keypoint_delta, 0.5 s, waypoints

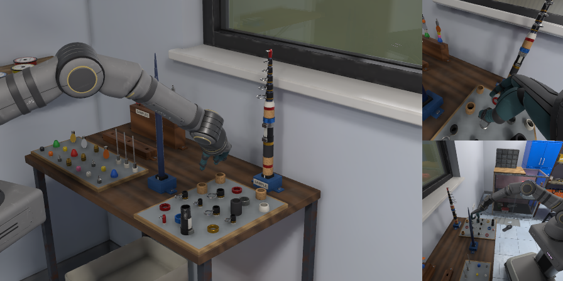R -13 633 1379, -35 87 36, 73 0 69, 22, tips 13 16 105, 13 63 106, 5 37 62. Base. Camera 748, -1 38 92, 100 2 0

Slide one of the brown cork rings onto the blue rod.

R472535519499501497505500503t500499500i500500499m500500500 B500500500
